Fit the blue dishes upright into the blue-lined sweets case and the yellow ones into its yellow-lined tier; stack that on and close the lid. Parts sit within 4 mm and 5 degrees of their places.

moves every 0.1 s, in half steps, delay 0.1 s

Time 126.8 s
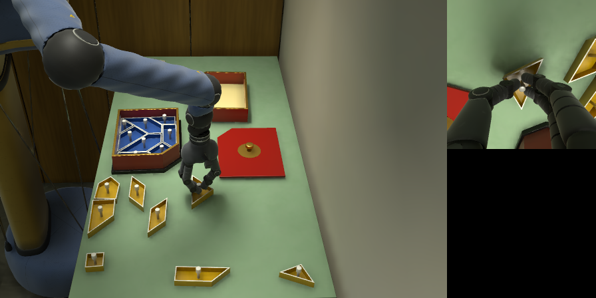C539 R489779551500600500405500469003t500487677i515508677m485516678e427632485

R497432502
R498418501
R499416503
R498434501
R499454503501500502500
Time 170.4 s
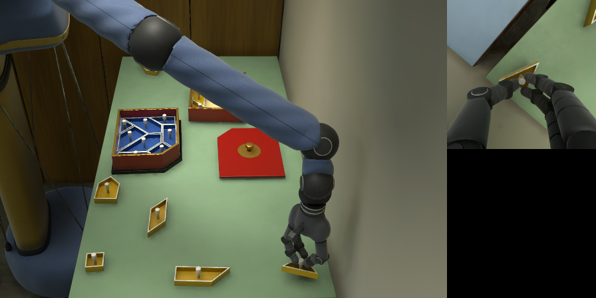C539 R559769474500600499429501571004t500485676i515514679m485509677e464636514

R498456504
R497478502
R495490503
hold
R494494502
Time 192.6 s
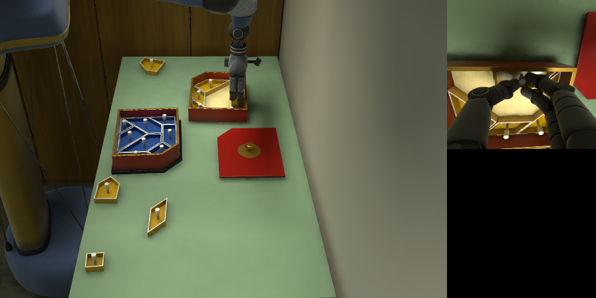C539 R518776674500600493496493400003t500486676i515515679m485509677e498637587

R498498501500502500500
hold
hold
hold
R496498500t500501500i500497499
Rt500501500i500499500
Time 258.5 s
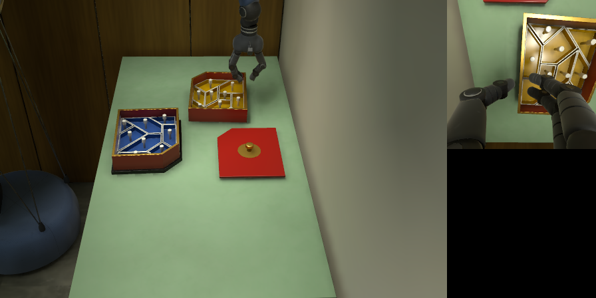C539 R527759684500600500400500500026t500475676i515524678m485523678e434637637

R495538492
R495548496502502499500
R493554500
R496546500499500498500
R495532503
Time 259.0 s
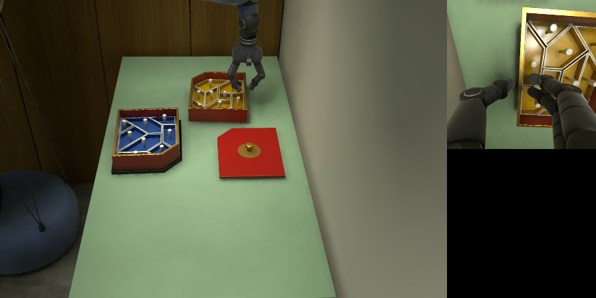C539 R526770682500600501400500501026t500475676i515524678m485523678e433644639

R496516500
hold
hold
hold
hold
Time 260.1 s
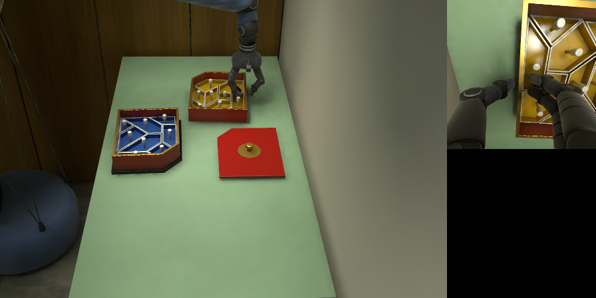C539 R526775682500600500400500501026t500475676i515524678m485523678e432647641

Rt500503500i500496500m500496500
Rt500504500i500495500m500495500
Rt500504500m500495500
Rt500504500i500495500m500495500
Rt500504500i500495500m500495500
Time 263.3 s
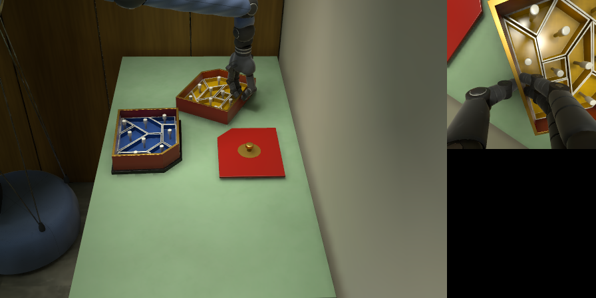C539 R521776675500600500435500576003t500484676i515504676m485515679e431652628

R452492483500570500500e490514443
R448492488500572500500e486518445
R446492494500570500500i500488494m500466483e483526451
R443494500500568500500e483526459
R450494503501556502500
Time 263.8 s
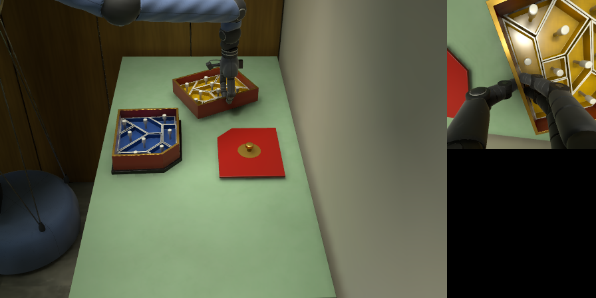C539 R509776671501600500490500600003t500484676i515504676m485515680e427656608

R463492505501542502500
R480492506500524500500
R492492503498512501500
hold
R499492503i500489495m500466482
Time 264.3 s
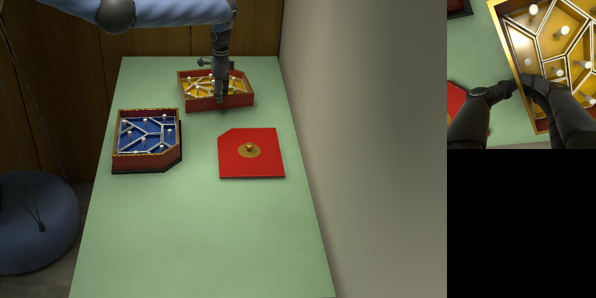C539 R502776671500600500515500599003t500484676i515504676m485515680e424659601

R499492503500500500500t500523489i500492496m500473488
R496492500500488500500t500508497i500497499m500490497
R493494500500472500500t500499500i500501500m500501500
R489496498502456499500t500498500i500501500m500502500
R487498494507446500500t500497500i500502499m500504500
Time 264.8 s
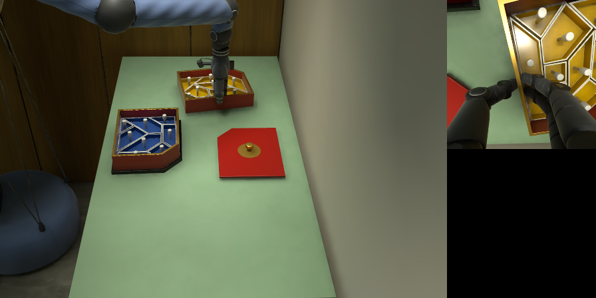C539 R502775671500600501500499600006t500482676i515507677m485515680e424659601

R491502494518464503500t500496500i500502499m500505500
R496504493530486507500t500491500i500513499m500509499
R497506492536498508500t500495500i500516500m500507499
R498506494538500507500i500515501m500504499
R498506494539500509500i500505501
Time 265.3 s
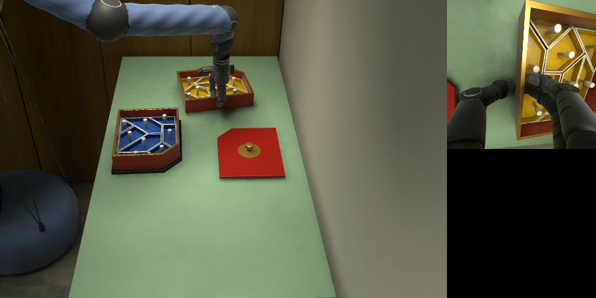C539 R501777670495597522479477595026t500475676i515522677m485524679e421660591

R498504497539500509500i500500501
R500506496539500509500i500498501
R498508497538500507500
R498510497538502507500
R497510495538502507500
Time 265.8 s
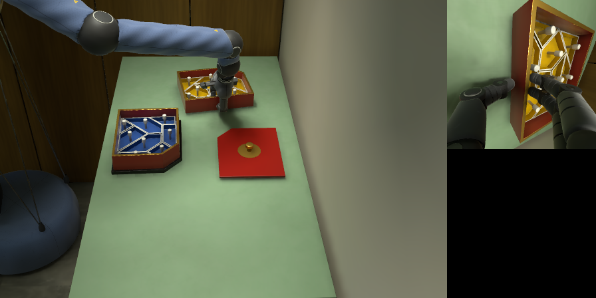C539 R501779669488584553482446582027t500475676i515524678m485524678e415668585

R498508497532500506500
R499504498521500503500
R497500502511500502500
hold
hold
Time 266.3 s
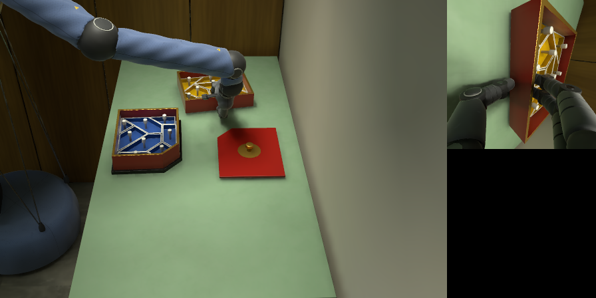C539 R501780669484571569485429569026t500475676i515524678m485524678e414674587

hold
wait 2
R497498502
R498498504
hold
hold
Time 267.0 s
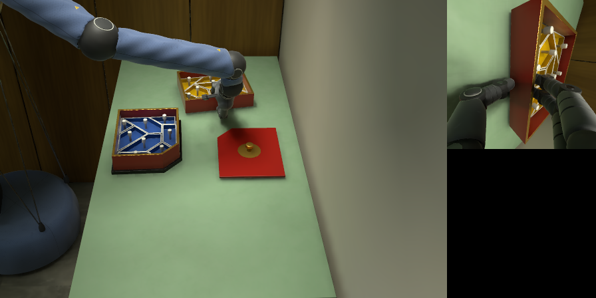C539 R501781669484571569485429569026t500475676i515524678m485524678e414674587

hold
Rt500505500i500495500m500494500
R496498500
Rt500505500i500495500m500494500
Rt500498500i500494500m500494500
Ri500495500m500494500
Rt500498500i500494500m500494500
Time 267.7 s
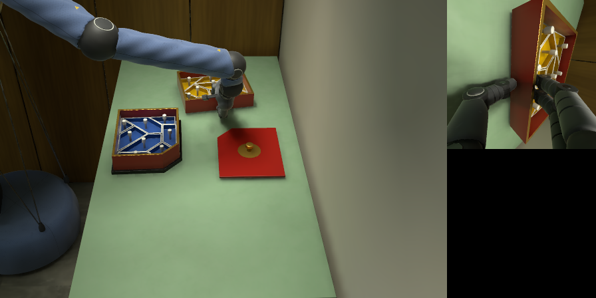C539 R501781668484571569485429569017t500478677i515518678m485517679e414674588

Rt500501499i500499499m500498499
Rt500513495i500492496m500492496
Rt500524490i500484493m500483492
Rt500530485i500477489m500476488
Rt500526487i500477489
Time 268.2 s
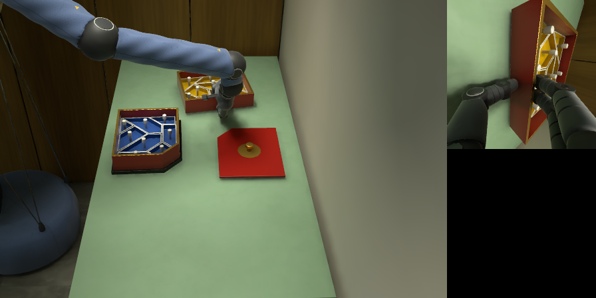C539 R501781669484571569485430569009t500483674i515514678m485514678e414674588

Rt500524489i500476489m500475488
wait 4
R496494500
hold
hold
R496490500507500500500
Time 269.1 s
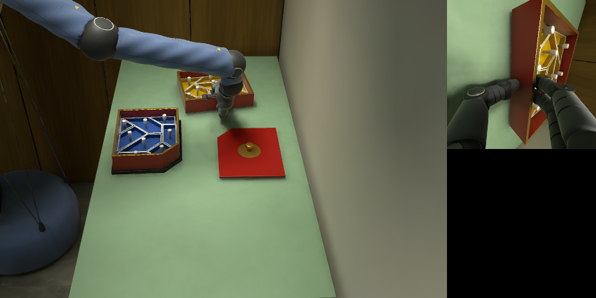C539 R501781669485572568484430570007t500484674i515514678m485513678e414674587

R496484500510500501500
R496476500513500501500
R496464500514500503500
R496444500514500503500t500523489i500475487m500474486
R495426503
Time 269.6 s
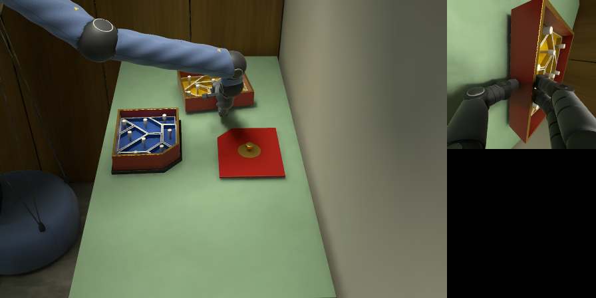C539 R501777668484569571485428567009t500483674i515514679m485514679e414674586

R494414499e504472483
R492418498e506472487
R494420499e507476493
R495428503e509480499
R497442502e508486505
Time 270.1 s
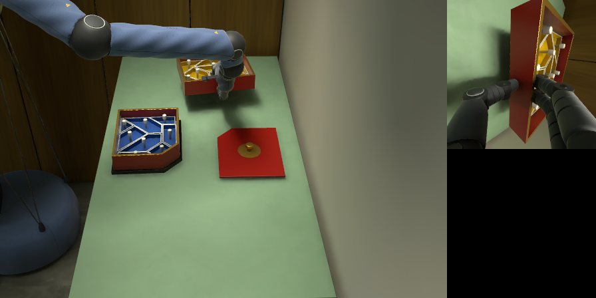C539 R501758668485569571485427567008t500483674i515514679m485513679e412666576

R496456500e507492507
R494474499e509498514
Re508502516
R494490502t500523490i500475486
hold
R493490500514500503500
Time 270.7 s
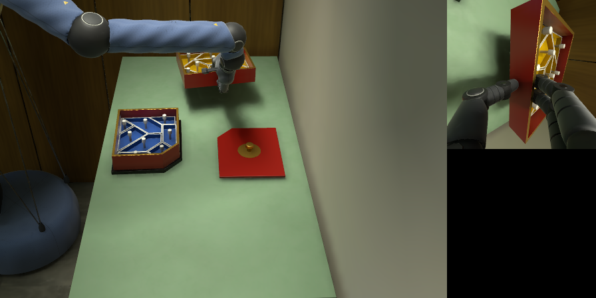C539 R501752668484568571485427567008t500483674i515514679m485513679e412663573

R484492494514506503500
R474490486511512502500
R461490475508518502500
R450488470510524501500
R443490465511528502500
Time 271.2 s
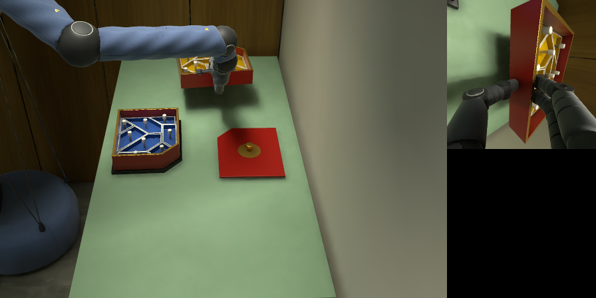C539 R497753666490568573490427567008t500483674i515513678m485513679e404667563

R445488466513528501500
R446488468513526501500
R446490468513526501500t500522491m500474485e417508425
R445490469512528500500
R444490467512528500500
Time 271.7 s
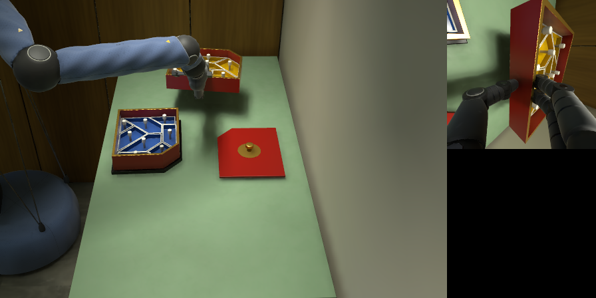C539 R484752657508568573507427568008t500482674i515513678m485513679e383671541

R445488469512528500500
R447488469512526500500
R446490471512526497500
R446490471512526497500
R445490469511528498500
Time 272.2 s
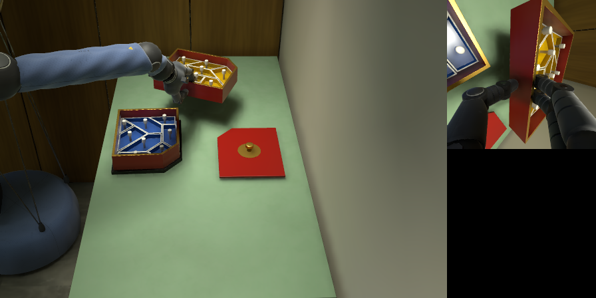C539 R471752648527568568524427564008t500482674i515513678m485513679e363667524

R446490471511528498500
R446492471511526495500
R444492472511526495500
R447490472510526496500
R447492472508528495500t500522492i500474486m500474485
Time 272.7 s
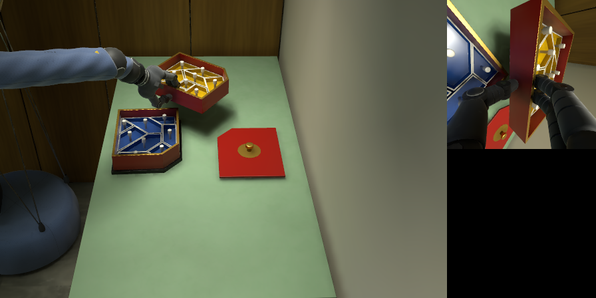C539 R457752639543568560540427555008t500482674i515513678m485513679e348658513

R447492472508528495500
R447490472510526494500
R447490472510526494500
R445492473507526493500
R447492472507528493500
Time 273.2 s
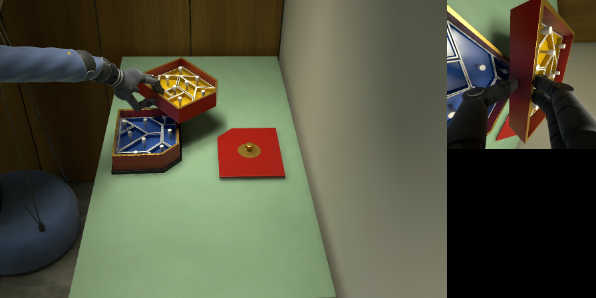C539 R444752630556568547553427543008t500482674i515513678m485513679e340647507

R448492474507528493500
R448492474507526493500
R448492474505526492500
R447492472505528492500
R448494474505528492500
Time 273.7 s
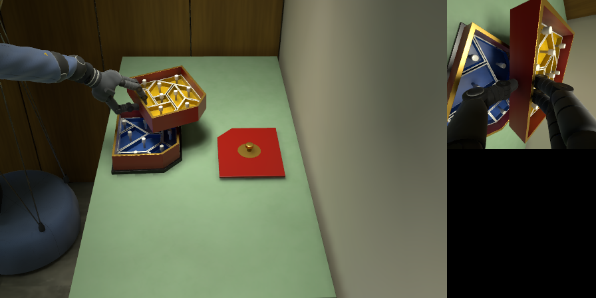C539 R432752622566568532562427529008t500482674i515513678m485513679e335639504

R448494474505526492500
R448496474502526492500
R451498475500526493500
R456498478500524493500
R463498483500520493500t500522492i500474485
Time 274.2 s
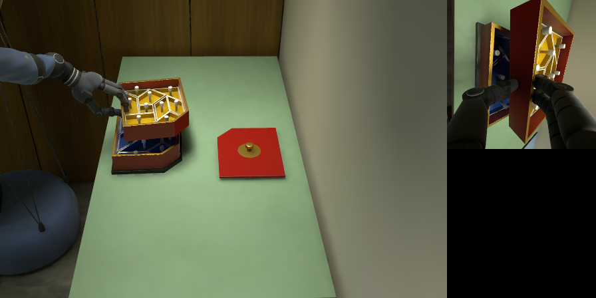C539 R418753613571569513568428513008t500482675i515513678m485513679e333638503

R475496487502514492500
R486494497501506490500
hold
hold
Rm500473484
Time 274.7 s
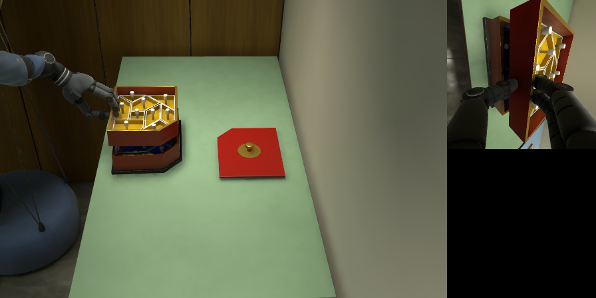C539 R412754609571570505570429506008t500482675i515513678m485513679e331641503

R500492504
R499496503502500492500
R498502504
R499510506502500492500
R497516507502500492500e496546509
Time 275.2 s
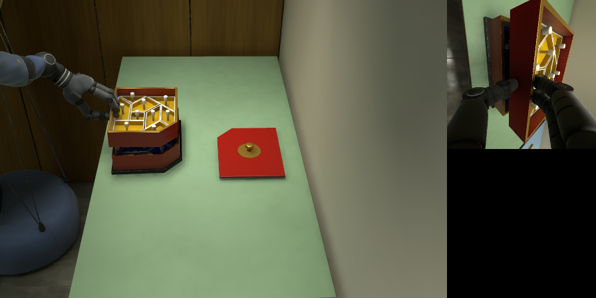C539 R412755609571571505570429506008t500482675i515513678m485512678e331642503

R496514505e496544509
R499508503502500492500e496536509
R502502503e495528508
R503498508501498487500e498528508
R504494510e494526506
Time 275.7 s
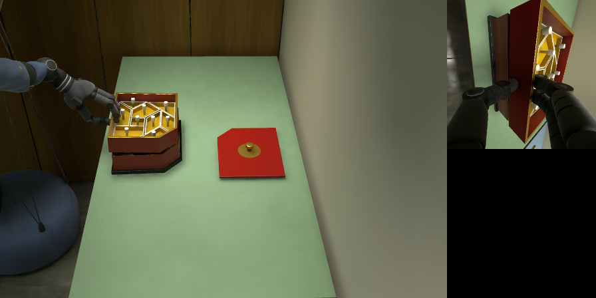C539 R412761610570571504571430506008t500482675i515513678m485512679e331647504

R505490508502500489500
R502498506t500521493i500474484
R499500503503500486500
R497504502
R496502500501500487500
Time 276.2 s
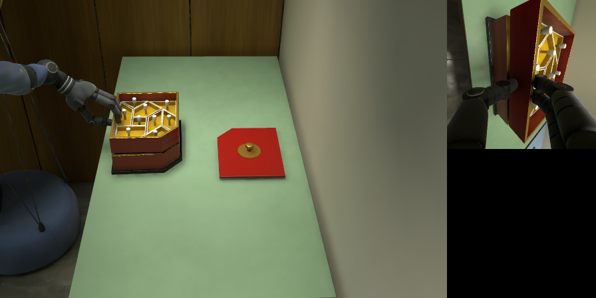C539 R413762611572569505569428505008t500482675i515512678m485512678e331651505

R497500499
R497498499
R497498499
hold
hold
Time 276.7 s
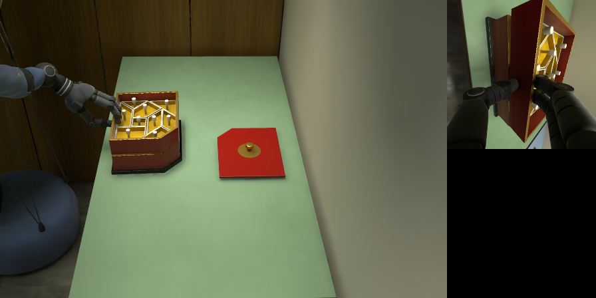C539 R413763611573568506568427504008t500482675i515513678m485513679e330652505

R500504500498500497500t500510497i500485493m500485493
Rt500499500i500499500m500499500
Rt500498500i500501500m500501500
Rt500496501i500502500m500502500
Rt500496501i500502499m500502499
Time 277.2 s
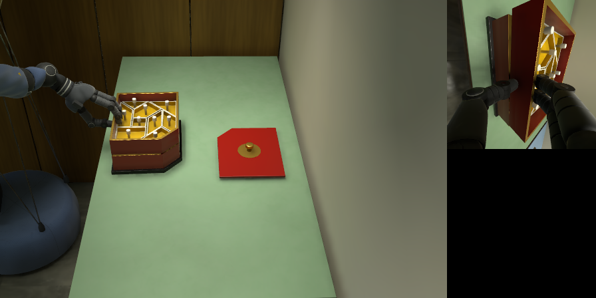C539 R413763611573568505568427504012t500481674i515516679m485516680e331652505

Rt500493501i500508499m500508499
Rt500491502i500508499m500509499
Rt500491501m500506499
Rt500496501i500502500
Rt500502500m500499500
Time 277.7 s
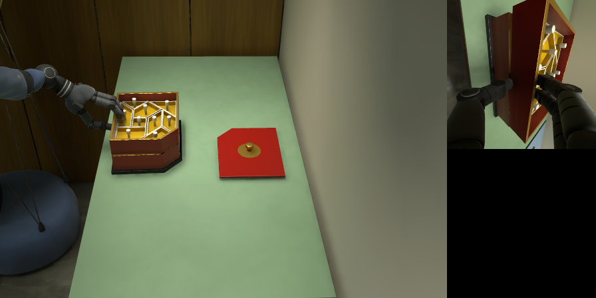C539 R413764610574567505567426505032t500470676i515525678m485524678e330654506

Rt500505500i500499500
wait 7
R498498501
hold
R499498503
hold
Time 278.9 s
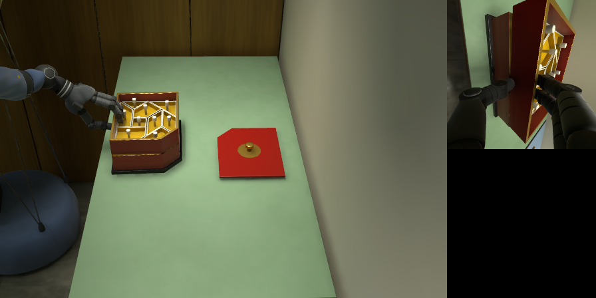C539 R413764610574567505567426505026t500475676i515524678m485523678e330655506

hold
Rt500499500i500496500m500496500
Ri500495500m500495500
Ri500495500m500495500
Ri500495500m500495500
Ri500495500m500495500
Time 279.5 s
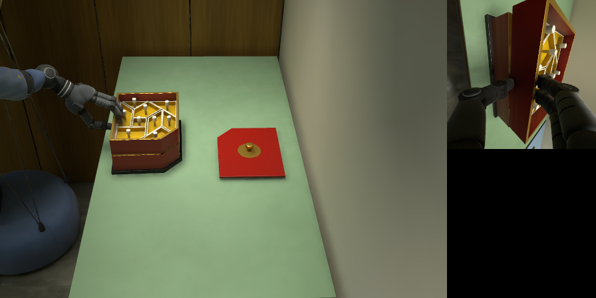C539 R413764611574567505567426505023t500474676i515519678m485518678e330655506

Ri500495500m500495500
Ri500495500m500495500
Ri500499500m500499500
Rt500511496i500492496m500492496
Rt500523491i500484492m500483492
Rt500530486i500477489m500477488
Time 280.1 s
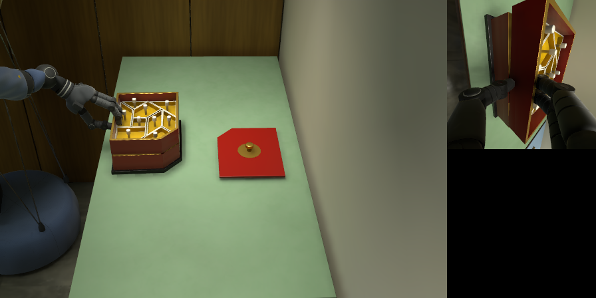C539 R413764611574567505567426505014t500477675i515513677m485513678e330655506

R496496500501498497500t500526489m500477489
R496496498501498497500i500477489m500476488
R495496496501498497500
R496496493500496496500t500523490i500476489
R496498493
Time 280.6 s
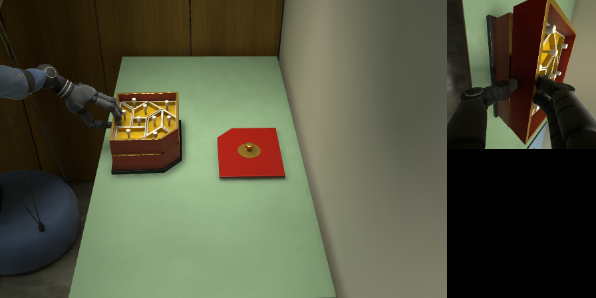C539 R413764610573568506568427506010t500481674i515513677m485513677e331652505

R496498493500498496500
R497500495
R498502497
hold
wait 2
R498502497498500494500
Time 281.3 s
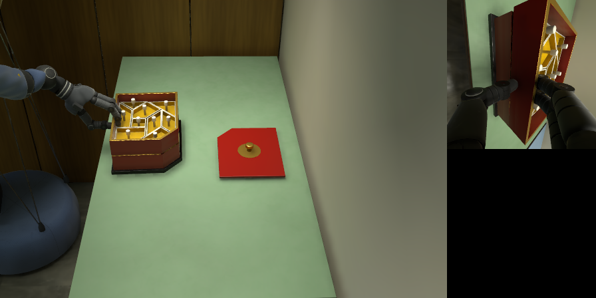C539 R413764610573568507568427507009t500481674i515513678m485513677e331650505

R498502497497500495500
R498502497497500495500
R499502498497502495500
R498502497496502493500t500521491i500475488m500475488
R498502497496500493500
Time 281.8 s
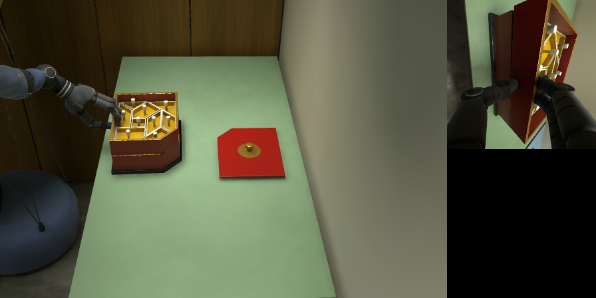C539 R413764610573569505568427507009t500481674i515513677m485513677e331651505

hold
R498504497497500495500
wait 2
R500502496
R500500496497500492500
R498500497499500491500
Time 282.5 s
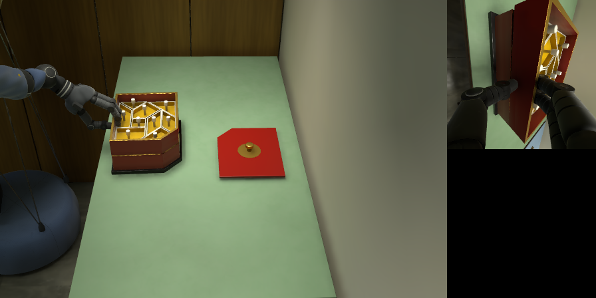C539 R413764609573568505568427508009t500481674i515513677m485513678e330652505

R498498497501502490500
R498496497502502489500
hold
R500494496502502489500
hold
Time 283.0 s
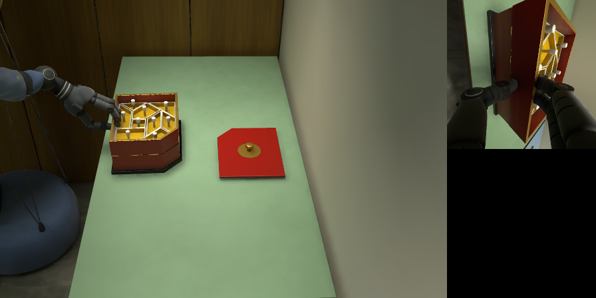C539 R413765609574567505567426507010t500481674i515513678m485513678e330653505

R497488499
hold
R497490499
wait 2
R497490499504502491500t500512496i500488494m500487494
R498492501505502492500t500499500i500499500m500499500
R498492501504502495500t500499500i500501500m500501500
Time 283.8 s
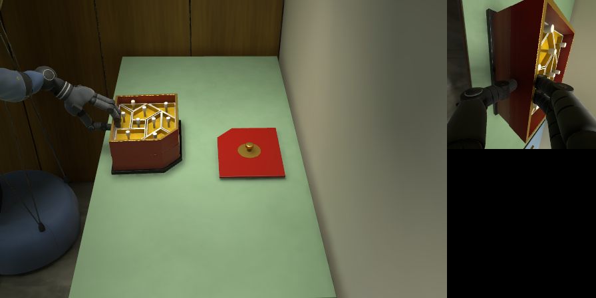C539 R413764609574567504566426506010t500480674i515512678m485512678e330654505

R498496501502500496500t500498500i500503500m500503500
R497500502502500499500t500498499i500503499m500503499
R497500502500500500500i500503499
Rt500498500m500501499
Rt500501501i500501500m500501500
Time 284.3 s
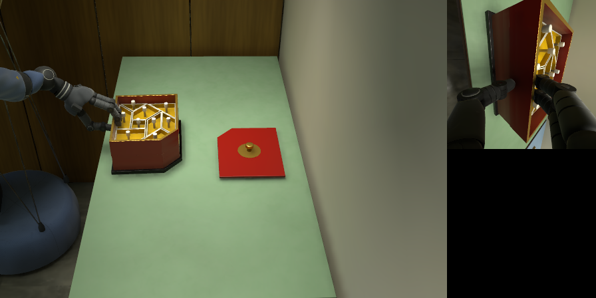C539 R413764609574567505567426505019t500475674i515516678m485517678e330653505

Rt500503500
Rt500504500i500502500m500502500
R498496501t500499500i500509500m500509500
R499488503t500495501i500510500m500510500
R499476503t500493502
R498448501t500494502
